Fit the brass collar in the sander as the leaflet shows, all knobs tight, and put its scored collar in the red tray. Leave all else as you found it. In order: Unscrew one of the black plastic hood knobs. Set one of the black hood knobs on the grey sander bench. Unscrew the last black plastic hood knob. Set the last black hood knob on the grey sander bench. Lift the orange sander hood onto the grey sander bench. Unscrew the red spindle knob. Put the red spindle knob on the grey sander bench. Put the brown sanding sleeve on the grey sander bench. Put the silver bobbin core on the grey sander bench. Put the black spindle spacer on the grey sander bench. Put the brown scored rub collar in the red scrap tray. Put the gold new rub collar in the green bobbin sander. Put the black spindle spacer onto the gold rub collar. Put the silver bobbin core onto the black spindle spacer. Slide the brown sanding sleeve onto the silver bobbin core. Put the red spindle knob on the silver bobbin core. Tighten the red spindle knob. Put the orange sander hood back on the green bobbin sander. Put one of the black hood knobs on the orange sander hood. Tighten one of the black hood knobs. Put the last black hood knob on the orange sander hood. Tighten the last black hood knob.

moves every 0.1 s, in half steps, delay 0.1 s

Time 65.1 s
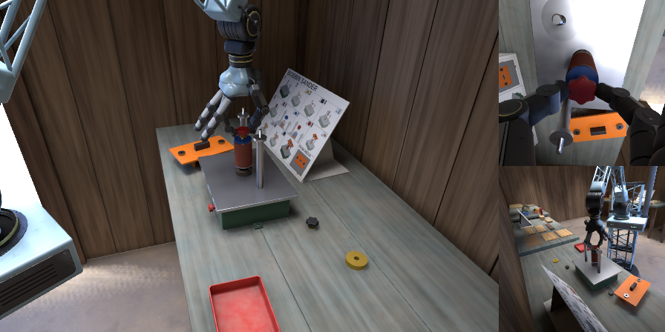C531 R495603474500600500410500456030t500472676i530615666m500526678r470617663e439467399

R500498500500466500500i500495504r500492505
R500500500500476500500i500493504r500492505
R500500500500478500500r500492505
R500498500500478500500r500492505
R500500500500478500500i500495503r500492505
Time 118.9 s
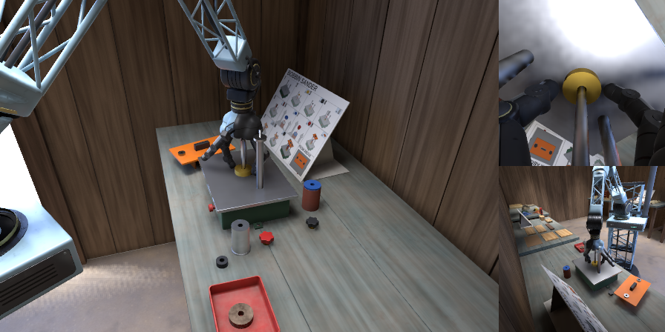C531 R495631474500600500414500552053t500460676i530620661m500536678r470624657e455480405

R500418498t500505500m500494500
R499398494t500505500
R499388490t500501500m500498500
R497390482500498500500t500506499i500503497m500491498r500498502
R496400476t500502500i500505496m500499500r500501500
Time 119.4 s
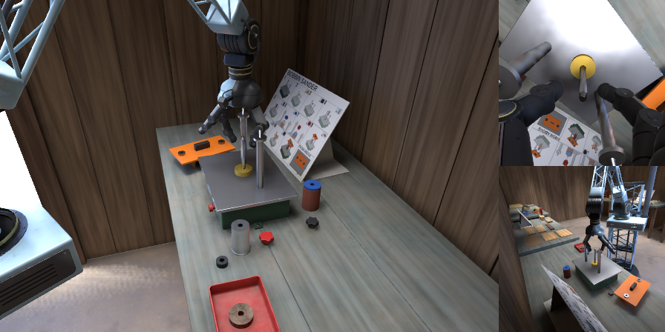C531 R495605471501600501414500551042t500465676i530620661m500530678r470624657e443468394

R494416471498498502500t500504499i500504496m500495498r500499500
R493430465t500501500i500505496m500503500r500501499
R494446456i500505496m500503500
R491462451i500503497r500505496
R490480445i500503497m500502501r500504496
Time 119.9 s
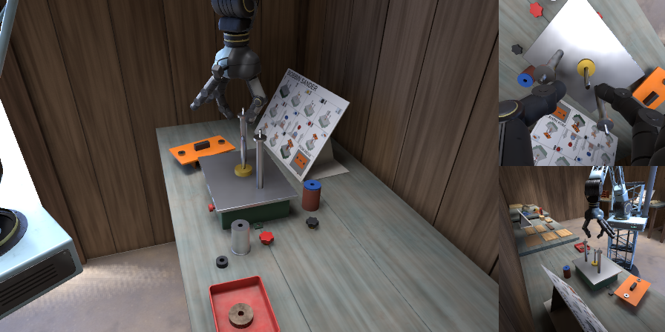C531 R492587461500600500414500550039t500467676i530623658m500530677r470622659e432459383

R489494439r500502498
R488508431500498500500
R487524427
R484542421
R485554415
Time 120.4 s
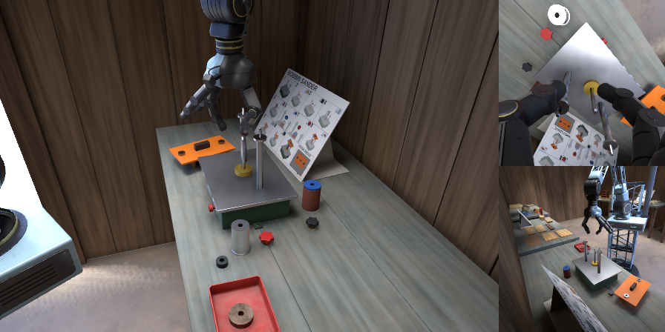C531 R489591442500600501413500550040t500467676i530624657m500531678r470625657e424455375

R483566412498498500500
R483576412
R483584416
R484586421500498500500
R485594429
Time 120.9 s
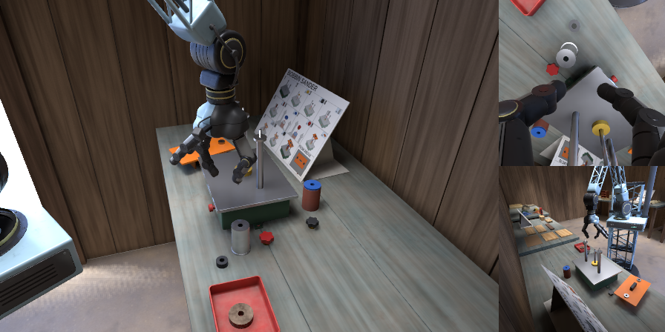C531 R484613419500600500412500548040t500467676i530624657m500531678r470625657e427456371

R489602437
R491608451
R490608461498498500500
R492602475
R498590486
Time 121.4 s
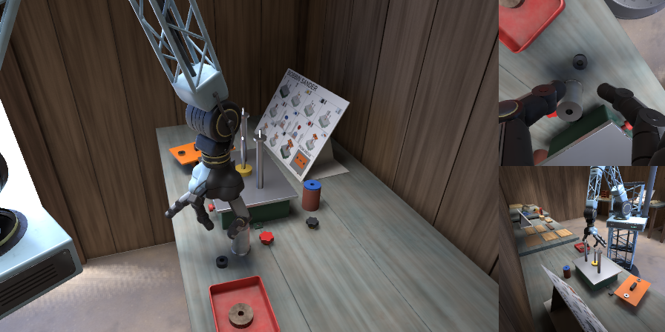C531 R482641407499600500412499547040t500467676i530624657m500531678r470625657e449466377

R499564494
R498540498
R498518500
hold
hold
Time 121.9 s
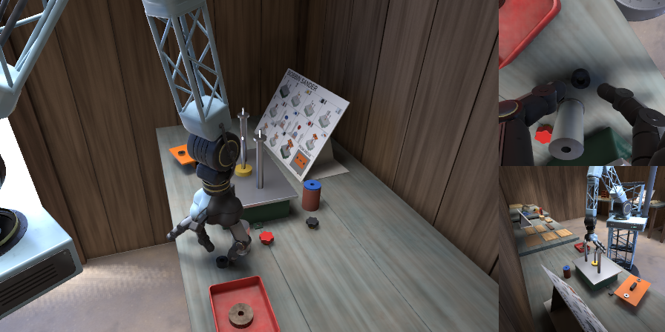C531 R482652406500600500412500547040t500467676i530624657m500531678r470625657e456473383

hold
R502508498
R501516496
R502526498
R502530498
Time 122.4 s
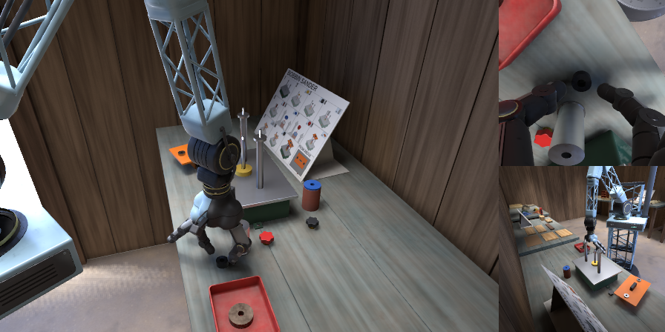C531 R482655405500600500412500547040t500467676i530624657m500531678r470625657e459475385

R502526498
R500516500
hold
R500502500
hold
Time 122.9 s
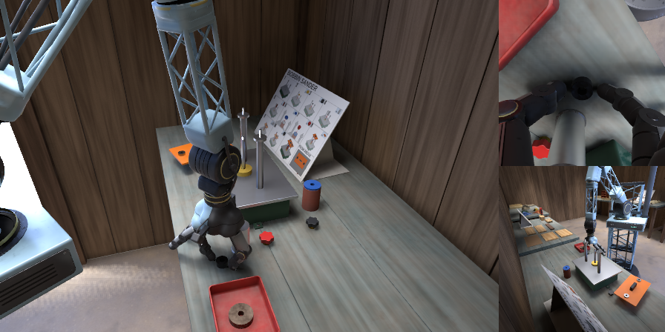C531 R482659405500600500412500547040t500467676i530624657m500530678r470625657e461478388

Rt500501500m500498500
Rt500505500m500495500
Rt500508500m500491500
Rt500511500m500489500
Rt500504499i500499501m500494498r500499501
Rt500508498i500493506m500488496r500493506
Rt500511496m500483493
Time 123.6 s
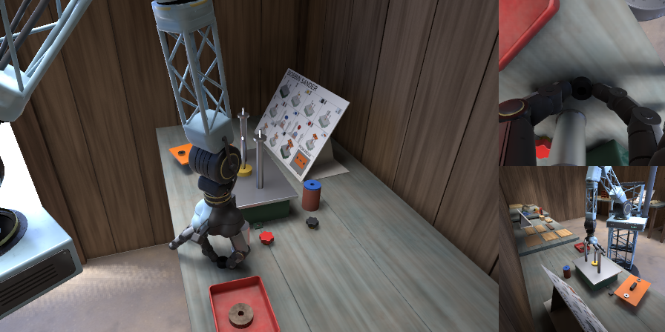C531 R482659405500600500412500547024t500475675i530623658m500522677r470623658e461478388

Ri500492506m500484495r500493506
Ri500492506r500492506
Ri500492506r500492506
Ri500492505r500492506
R500498500i500492505r500492505
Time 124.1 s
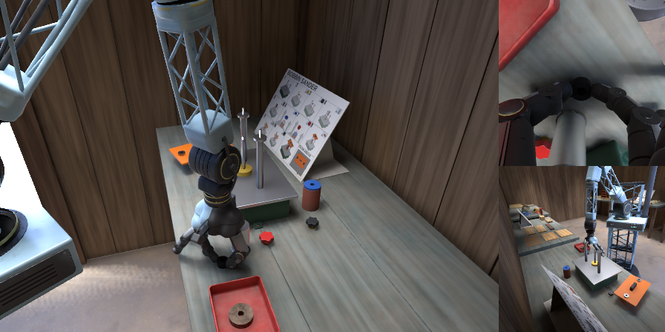C531 R482659405500600500412500547023t500475675i530611668m500521677r470612668e461478388

R500488500i500492505r500492505
R500470500i500492505r500495503
R501444506i500492505r500495503
R502422514
R506404525e429444456
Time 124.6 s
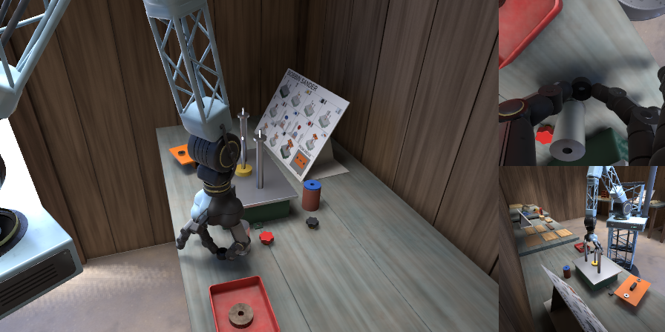C531 R482647406500600500412500547023t500476675i530600675m500521677r470603673e453470381

R508396541500502500500
R511398557
R514404567500502502500
R517410576
R517416584
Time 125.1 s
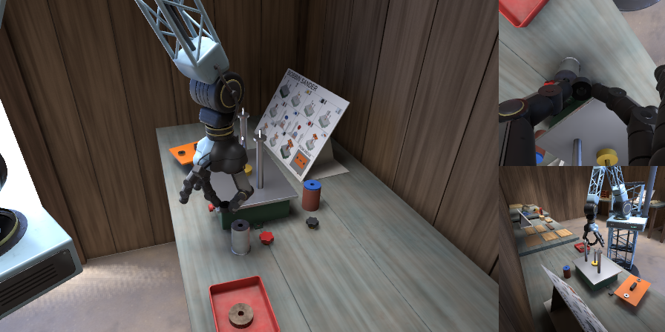C531 R485621422500600500413500549022t500476675i530598675m500521677r470602674e435459375

R517422590500502500500
R518426594
R518432596502502502500
R519434598502502502500
R521438598500502500500
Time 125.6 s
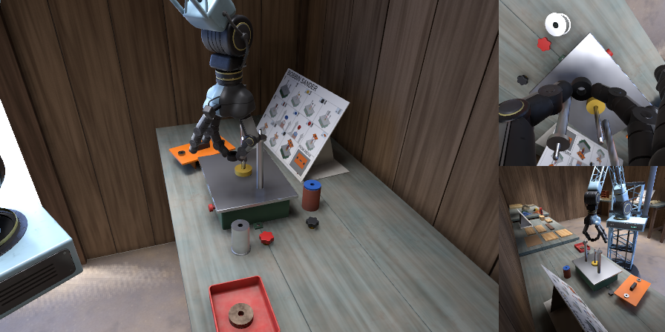C531 R490600447500600500413500550022t500476675i530598675m500521677r470602674e431459380

R519442598500502500500
R516458591
R513478575
R511498559
R509516545
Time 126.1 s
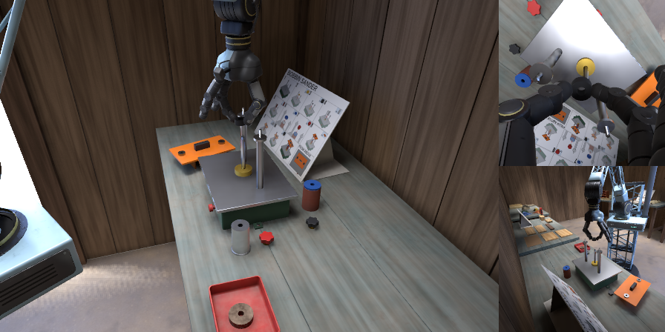C531 R494591469500600500414500551022t500476675i530598675m500521677r470602674e437463389

R507534531
R505548519502502500500
R501546510
R500534502
R500518500500500498500
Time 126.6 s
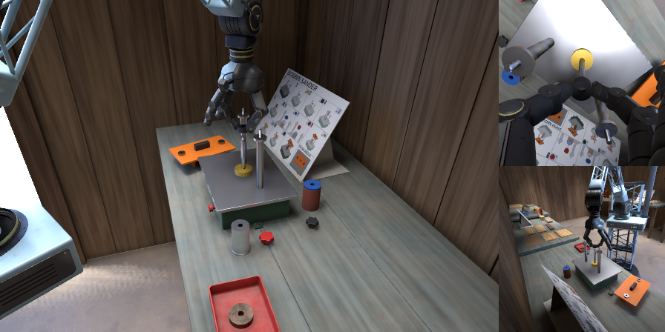C531 R495602474499600500414499552022t500476675i530598675m500521677r470602674e443468395

hold
hold
hold
R498502498
R496504501
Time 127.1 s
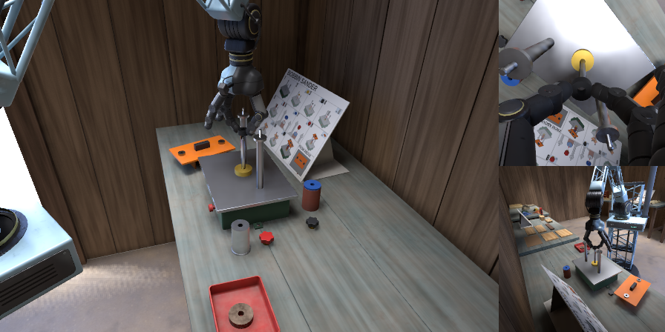C531 R495603474500600500414500552022t500476675i530598675m500521677r470602674e443468395

R498506500
R500510500
R500512498
R498510500
R498510500
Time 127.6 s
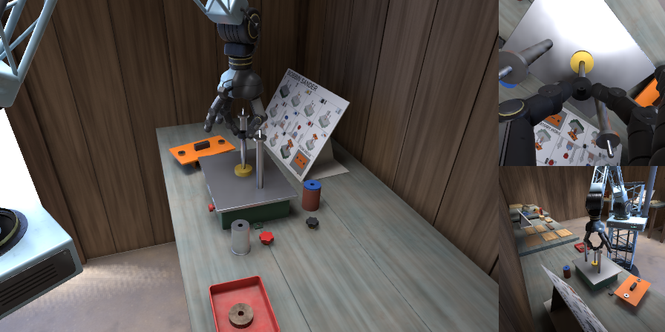C531 R495605474500600500414500552022t500476675i530598675m500521677r470602674e444469396

R500510500
R500508500
R500504500
hold
hold
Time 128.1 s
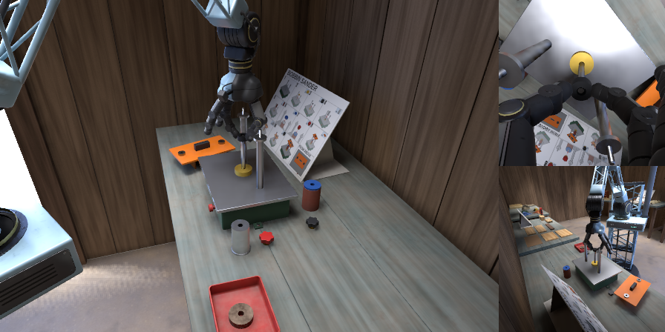C531 R495607474500600500414500552022t500476675i530598675m500521677r470602674e444469397

R500514500
R500532500
R500556500
R500572500
R500580500
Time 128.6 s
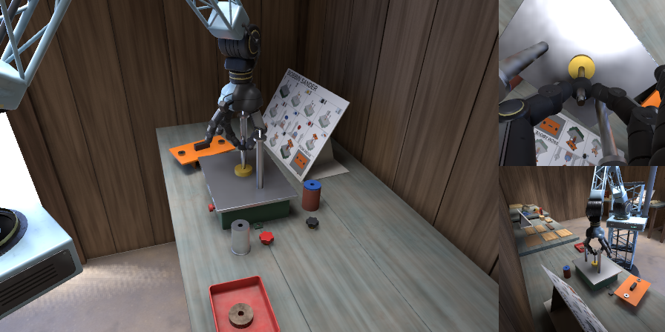C531 R495618474500600500414500552022t500476675i530598675m500521677r470602674e449474401

R500574498
R498554498
R498532498t500508497m500489496r500499500
R498514500t500503499m500496499
Rt500499500m500501500r500501500
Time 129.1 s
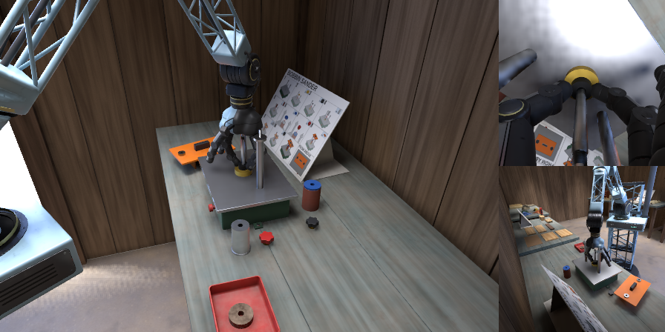C531 R495631474500600500415500552023t500475675i530598675m500521677r470600674e454479405

R500502500r500501500
Rt500499500m500501500
Rm500502500
Rt500497500m500504501
Rt500494500i500509495m500509501r500508495
Rt500492500i500515491m500511501r500515490
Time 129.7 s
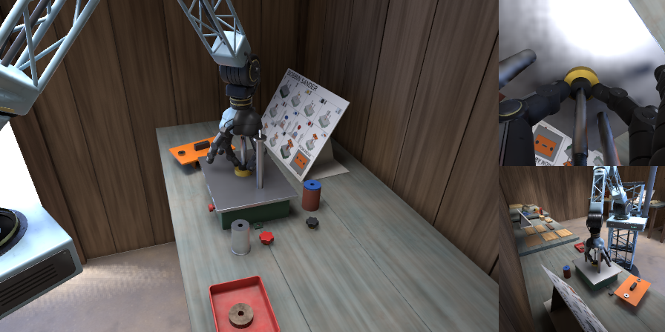C531 R495631474500600500415500552028t500471675i530600675m500523677r470602674e454479405

Rt500495500i500516490m500512501r500516489
Rt500498500i500514490m500510501r500515489
Ri500512491m500502501r500510492
Ri500510492m500498500r500507494
Rm500496500
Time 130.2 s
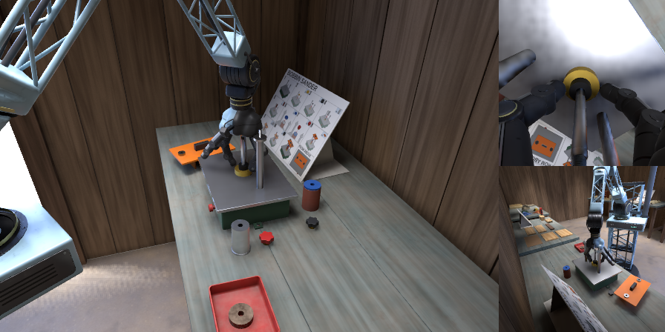C531 R495631474500600500415500552044t500467676i530621660m500534678r470623659e454479405

Ri500503497r500502498
hold
Ri500501499r500503497
Ri500504496
hold
Ri500504496
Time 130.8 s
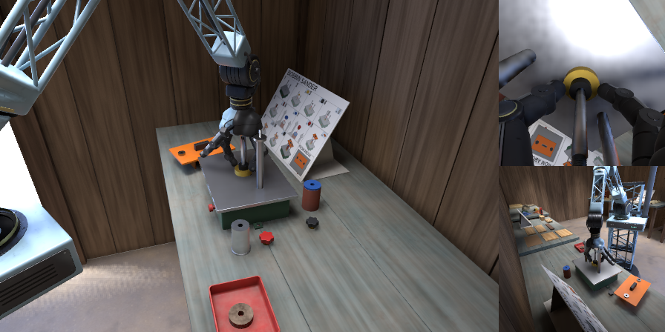C531 R495631474500600500415500552041t500467676i530622659m500531678r470622659e454479405

hold
R500496500t500498500m500503500
R500486500t500494500m500506500
R500468500t500493500m500508500
R500442500500496500500
R500418500500492500500m500503500
R500398498500490500500
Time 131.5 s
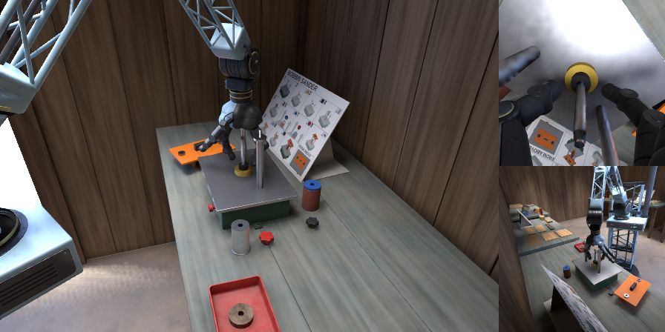C531 R495622474500600500413500550054t500461676i530622659m500538678r470622659e449474400

R500386500500488502500
R500386500500486502500
R501398496498486500500
R500420488498488500500
R501440478498490502500
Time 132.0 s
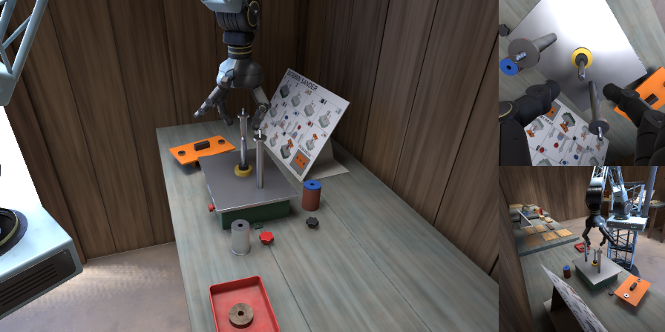C531 R495593473501600500408501539055t500460676i530622659m500538678r470622659e439464390

R500462462498490502500
R500480447500490500500
R498500430500490500500
R497518413500486500500
R499534401500484500500
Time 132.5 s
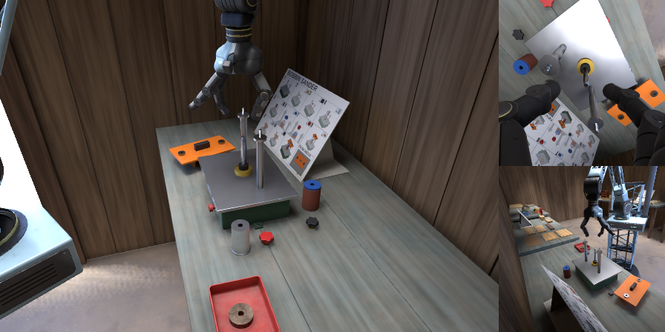C531 R494587459500600500404500529055t500460676i530622659m500538678r470622659e432459380

R499546395498482500500
R499558397498482500500
R498568405500482500500
R498576415500482500500
R497584428498484500500
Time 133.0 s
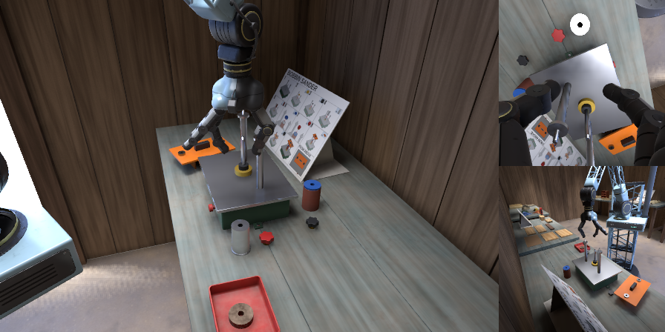C531 R494602432500600501401500512055t500460676i530622659m500538678r470622659e432458371

R500592443498486500500
R499598456500486500500
R498594470500488500500
R497586482500490500500
R499564492
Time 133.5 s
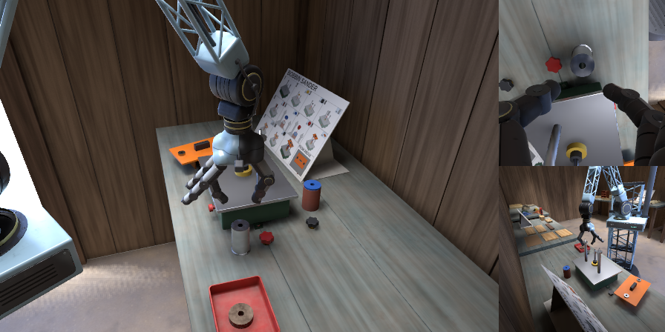C531 R493628419499600500400499499055t500460676i530622659m500538678r470622659e449466373

R500540498500496498500
R500518498
R498506500
hold
hold
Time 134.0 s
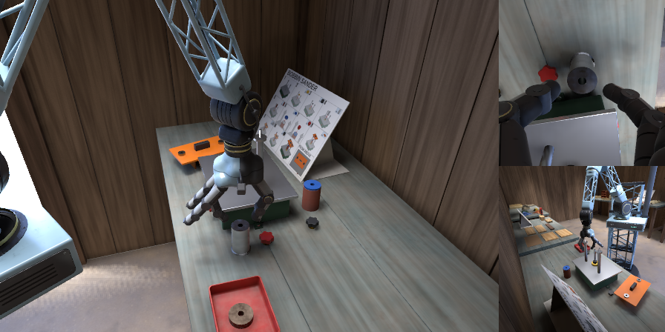C531 R493636419500600500400500497055t500460676i530622659m500538678r470622659e452468375

R500510500
R500524498
R502538498
R502546498
R500538500
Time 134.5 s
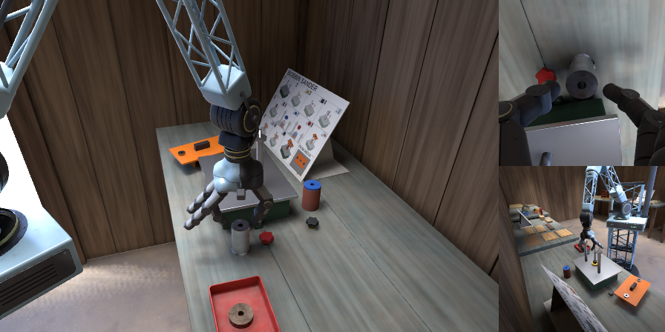C531 R493642418500600500400500497055t500460676i530622659m500538678r470622659e457472378

R500524498
R500510498
hold
hold
Rt500501500i500503497m500498500r500503498
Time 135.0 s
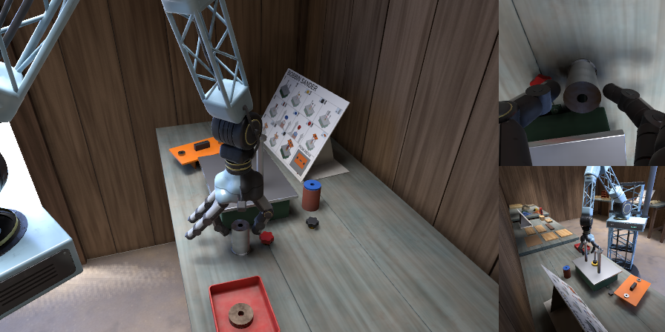C531 R493646418500600500400500497055t500460676i530622659m500538678r470622659e459474380

R500500500t500505500m500495500
Rt500508500m500492500
Rt500511500i500503497m500489500
Rt500502500i500503497m500496499
Rt500507499i500501499m500488497r500495504
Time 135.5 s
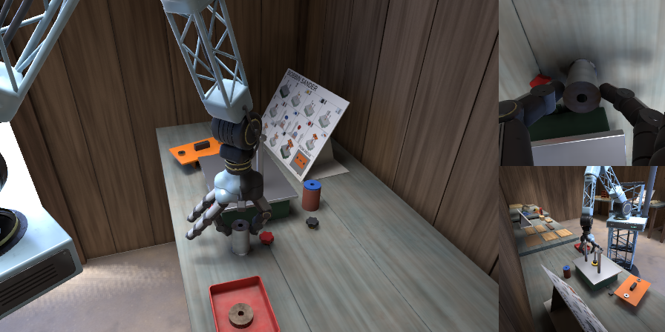C531 R493646418500600500400500497041t500467676i530621661m500531678r470624657e459474380

Rt500513496i500498502m500478492r500493506
Rt500518494i500494505m500472490r500493506
Ri500492506m500474491r500492506
R500500500t500520494i500492506m500472490r500492506
Rt500519494i500494504r500492506
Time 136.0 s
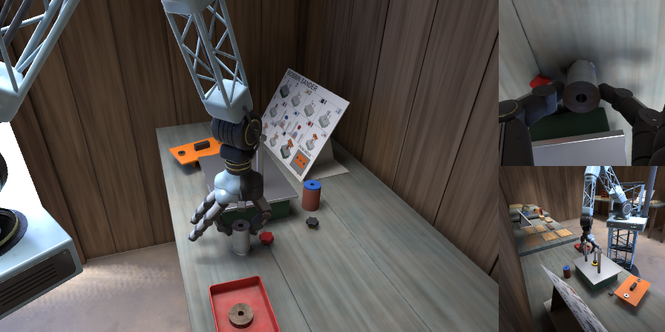C531 R493647418500600500400500497038t500468675i530613667m500529677r470614665e460474380

Ri500494504r500492505
Rr500492505
R500498500i500495503r500492505
R500486500i500496502r500492505
R500468500500502500500r500492504
